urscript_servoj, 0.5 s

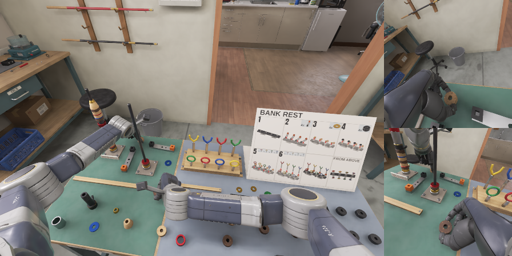R joints -1 54 -94 83 12 -61 112, 433 187 30, 0 47 -88, 100 0 0, 16, tips 15 24 124, 15 66 125, 6 44 73, -10 40 65, -22 39 59. L joints 41 65 -85 49 44 -43 60, 694 353 30, 14 -20 -97, -82 -57 0, 15, tips 15 -26 124, 16 -68 125, 6 -44 72, -10 -40 64, -21 -39 58. Torso joints 595. Base. Head 8 42. Camera 118 13 661, 73 10 -67, 13 -99 0
servoj([-0.0249, 0.9358, -1.6479, 1.4431, 0.2016, -1.0614, 1.9563]) # right
rq_move(212) # right
set_thumb([0.015, 0.024, 0.124]) # right
set_index([0.015, 0.066, 0.125]) # right
set_middle([0.006, 0.044, 0.073]) # right
set_ring([-0.010, 0.040, 0.065]) # right
set_little([-0.022, 0.039, 0.059]) # right
servoj([0.7185, 1.1397, -1.4799, 0.8485, 0.7761, -0.7560, 1.0504]) # left
rq_move(216) # left
set_thumb([0.015, -0.026, 0.124]) # left
set_index([0.016, -0.068, 0.125]) # left
set_middle([0.006, -0.044, 0.072]) # left
set_ring([-0.010, -0.040, 0.064]) # left
set_little([-0.021, -0.039, 0.058]) # left
set_torso([0.595])
set_base([0.000, 0.000, 0.0000])
set_head([0.1336, 0.7320])

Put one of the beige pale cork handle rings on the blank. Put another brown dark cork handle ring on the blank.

servoj([0.0238, 1.1584, -1.4991, 1.5959, 0.4786, -1.2244, 1.8055]) # right
rq_move(252) # right
set_thumb([0.016, 0.030, 0.123]) # right
set_index([0.016, 0.061, 0.124]) # right
set_middle([0.006, 0.044, 0.068]) # right
set_ring([-0.010, 0.040, 0.060]) # right
set_little([-0.021, 0.039, 0.055]) # right
servoj([0.8529, 1.3099, -1.4345, 1.1047, 0.9677, -0.9526, 0.8959]) # left
rq_move(254) # left
set_thumb([0.016, -0.036, 0.122]) # left
set_index([0.017, -0.056, 0.122]) # left
set_middle([0.007, -0.044, 0.067]) # left
set_ring([-0.010, -0.040, 0.059]) # left
set_little([-0.020, -0.039, 0.055]) # left
set_torso([0.593])
